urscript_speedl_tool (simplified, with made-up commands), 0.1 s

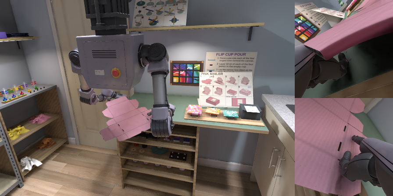R 32 644 1173, 9 99 10, -35 -6 94, 5, tips 32 76 90, 31 147 92, 5 44 75, -11 40 66, -27 37 61. L -213 641 1501, 31 94 16, -95 31 4, 1, tips 33 -78 95, 31 -146 94, 5 -44 74, -11 -40 66, -27 -37 60. Base. Camera 1448, -1 36 93, 100 4 0

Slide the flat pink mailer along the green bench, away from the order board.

right: speedl(in_tool([-0.022, -0.008, -0.010, 0.57, 0.24, -0.28]), a=5)
right: rq_move(240)
right: set_thumb([0.000, 0.000, 0.000])
right: set_index([0.002, 0.014, -0.020])
right: set_middle([0.000, 0.000, 0.000])
right: set_ring([0.000, 0.000, 0.000])
right: set_little([0.000, 0.000, 0.000])
left: speedl(in_tool([0.000, 0.000, 0.000, 0.00, 0.00, 0.00]), a=5)
left: rq_move(251)
left: set_thumb([0.000, 0.000, 0.000])
left: set_index([0.000, 0.000, 0.000])
left: set_middle([0.000, 0.000, 0.000])
left: set_ring([0.000, 0.000, 0.000])
left: set_little([0.000, 0.000, 0.000])
set_base([0.000, 0.000, 0.00])
